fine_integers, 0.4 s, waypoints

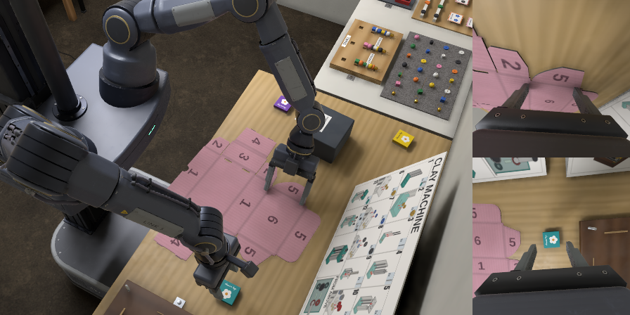R 540 -209 867, 17 1 -98, 0 -100 -1, 60. L 555 95 798, 1 -51 -86, 100 2 0, 90. Base. Camera 729 -530 1896, -26 50 -83, 89 46 0
54034,-20875,86736,-31241,63,-2738,5977,55534,9521,79839,19032,19375,-5177,8995,0,0,0

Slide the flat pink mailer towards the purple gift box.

54024,-20794,86701,-31298,270,-2760,5977,52677,12646,79179,16982,21001,-4582,9000,-11,57,4
